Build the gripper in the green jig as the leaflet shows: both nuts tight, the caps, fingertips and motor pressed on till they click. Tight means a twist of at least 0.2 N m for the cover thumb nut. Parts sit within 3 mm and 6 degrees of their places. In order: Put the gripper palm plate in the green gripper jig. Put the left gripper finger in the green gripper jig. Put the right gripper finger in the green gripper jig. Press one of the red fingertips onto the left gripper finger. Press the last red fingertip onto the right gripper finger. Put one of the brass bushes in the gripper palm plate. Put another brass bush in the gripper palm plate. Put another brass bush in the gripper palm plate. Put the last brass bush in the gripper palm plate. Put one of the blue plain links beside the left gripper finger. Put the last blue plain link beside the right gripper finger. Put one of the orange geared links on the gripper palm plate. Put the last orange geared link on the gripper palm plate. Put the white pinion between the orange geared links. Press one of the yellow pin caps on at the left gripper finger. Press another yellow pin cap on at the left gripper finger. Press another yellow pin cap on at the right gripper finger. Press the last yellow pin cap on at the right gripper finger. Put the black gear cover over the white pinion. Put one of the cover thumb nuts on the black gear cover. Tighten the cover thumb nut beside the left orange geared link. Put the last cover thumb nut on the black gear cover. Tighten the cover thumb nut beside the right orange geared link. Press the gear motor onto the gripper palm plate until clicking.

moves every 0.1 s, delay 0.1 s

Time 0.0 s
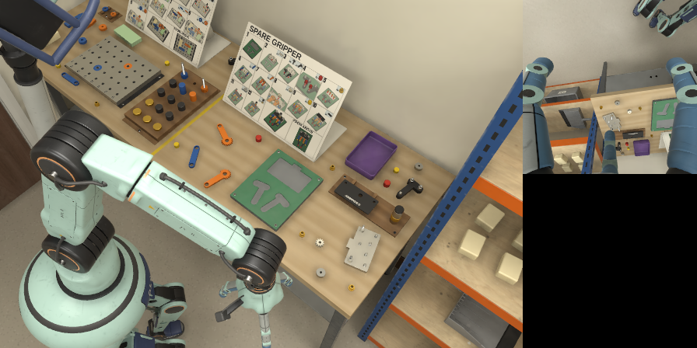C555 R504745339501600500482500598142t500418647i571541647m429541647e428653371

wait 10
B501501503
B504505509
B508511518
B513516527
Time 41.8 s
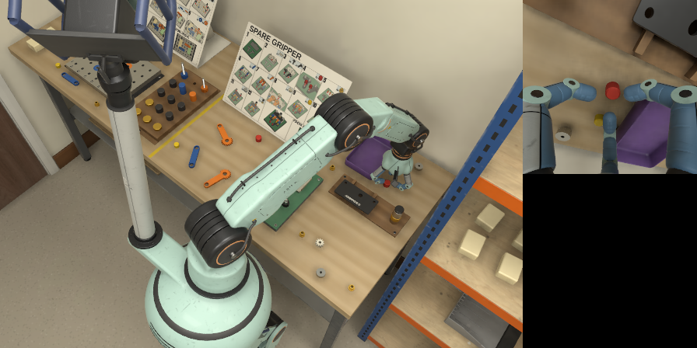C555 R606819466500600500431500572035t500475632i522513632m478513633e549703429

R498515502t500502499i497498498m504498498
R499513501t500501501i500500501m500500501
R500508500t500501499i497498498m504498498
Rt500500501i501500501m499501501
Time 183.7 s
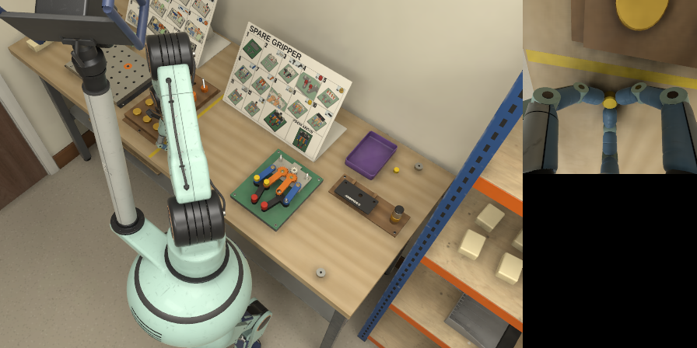C555 R431826505500600500587500550017t500483632i515508632m486508632e451688464

R500498500t500510493i486492490m514492489
R500486500t500509495i488494492m512493491
R502473498m511494492
R514463492500501500500
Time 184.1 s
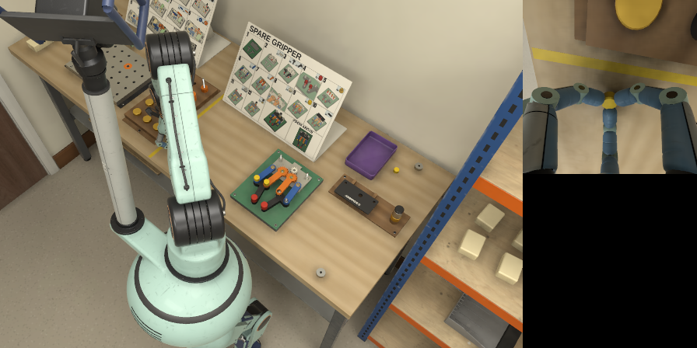C555 R431822504500600500587500550013t500484631i513507630m489507630e451687463

R529459483500502500500
R544472474500502500500m511493492
R554488467500502499500
R559497465499502499500
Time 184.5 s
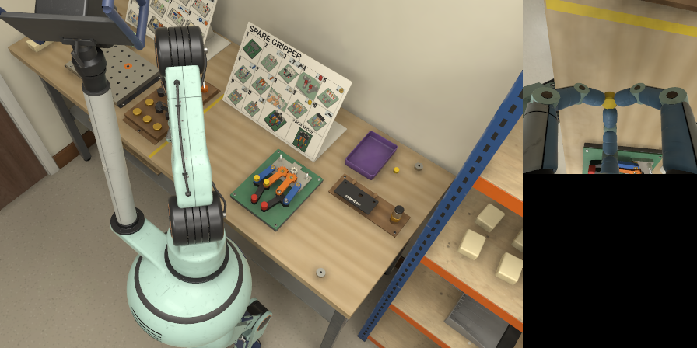C555 R446808496500600501588500548013t500485631i513507630m489507630e460673452

R559499465499502500500
R558500465500502500500
R558500465500502499500
R558500465499502499500
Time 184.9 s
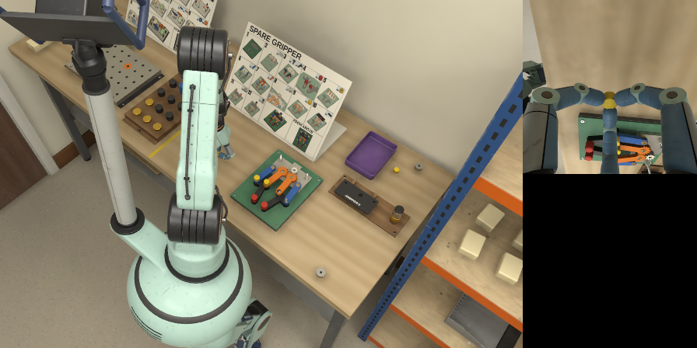C555 R472808480499600501589500545013t500485631i513507630m489507630e474667443

R559500465499502499500
R560500465500502499500
R560500465500502499500
R557501467499502499500
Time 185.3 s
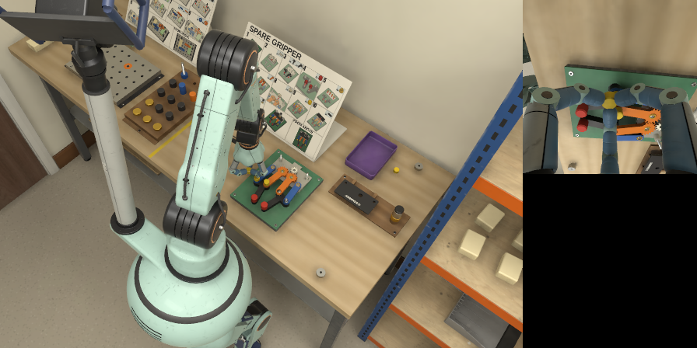C555 R498808465499600501590500543013t500485631i513507630m489507630e487664435

R553503469499502499500
R539509477
R524515486499501499500
R510513495
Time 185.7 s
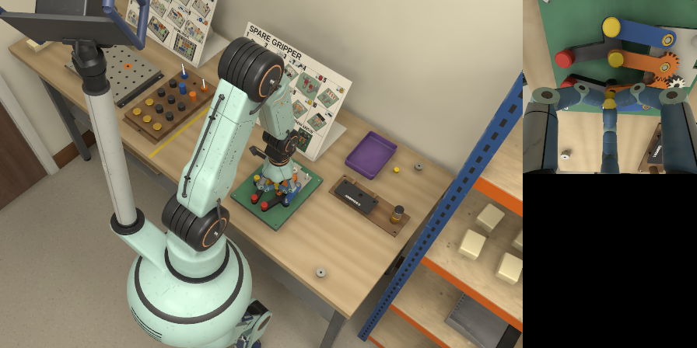C555 R517810453499600501591500541013t500485631i513507630m489507630e498665430

R503507499
hold
Ri488493491m511493493
hold
